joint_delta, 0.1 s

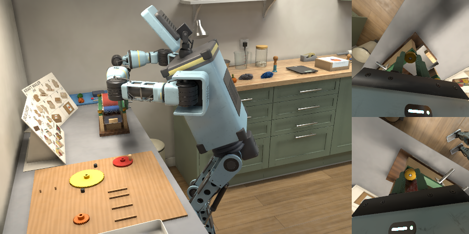R joints 116 44 -94 65 -87 89 133, 613 -374 967, 0 0 -100, -93 36 0, 27. L joints 113 -2 -89 76 -91 91 -133, 481 -83 966, 1 0 -100, 52 86 0, 29. Torso joints 434. Base. Camera -216 1682 1620, 20 -91 -36, -98 -21 -4

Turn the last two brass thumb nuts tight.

R498501502502497500753491 L502500498502499499245489
